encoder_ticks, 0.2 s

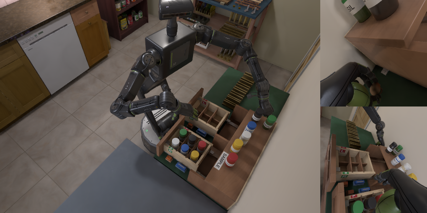R joints 47 63 -23 115 97 -87 -19, 409 -259 264, 0 1 -100, 48 88 0, 96, tips 15 -12 123, 21 106 124, 4 106 125, -13 107 122, -28 104 102. L joints 79 36 -97 65 77 -37 17, 654 222 57, 0 0 -100, -95 32 0, 23, tips 14 -32 125, 23 -71 125, 3 -68 123, -10 -40 66, -21 -39 60. Torso joints 456. Base. Camera 823 -783 1213, -46 40 -79, 66 75 -1
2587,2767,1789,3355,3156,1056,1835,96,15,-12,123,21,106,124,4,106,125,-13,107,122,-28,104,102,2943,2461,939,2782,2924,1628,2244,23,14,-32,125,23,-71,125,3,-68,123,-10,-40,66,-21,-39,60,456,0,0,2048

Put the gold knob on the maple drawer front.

2586,2767,1789,3356,3155,1057,1834,96,15,-12,123,21,106,124,4,106,125,-13,107,122,-28,104,102,2971,2569,921,2927,2893,1615,2294,9,15,-43,122,22,-65,124,4,-64,122,-10,-40,66,-21,-39,60,457,0,0,2048
